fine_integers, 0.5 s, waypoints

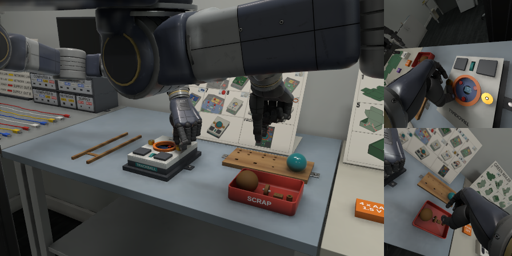R 370 -294 153, 0 0 -100, 100 0 0, 12, tips 15 28 124, 15 66 126, 6 44 74, -10 40 66, -21 39 59. L 427 -54 50, 0 1 -100, 68 73 1, 11, tips 18 -29 106, 17 -65 108, 6 -45 69, -10 -41 61, -22 -40 55. Base. Camera -270 -466 382, 83 45 -32, 48 -88 0
37011,-29389,15328,-22207,-22154,-33,1240,1508,2760,12400,1479,6628,12581,622,4371,7400,-989,4030,6587,-2101,3944,5932,42727,-5380,5039,-11513,-29229,-133,1119,1758,-2878,10585,1741,-6543,10770,631,-4451,6926,-1026,-4078,6120,-2172,-3993,5489,0,0,0

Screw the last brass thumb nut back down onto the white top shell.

36980,-29370,15332,-22222,-22200,-37,1153,1516,2715,12403,1463,6596,12573,668,4255,7295,-995,4120,6538,-2073,3942,5929,42800,-5175,5103,3068,-31248,-59,1151,1746,-2888,10583,1805,-6451,10764,632,-4362,7403,-1019,-4051,6442,-2072,-3863,5950,-22,0,1
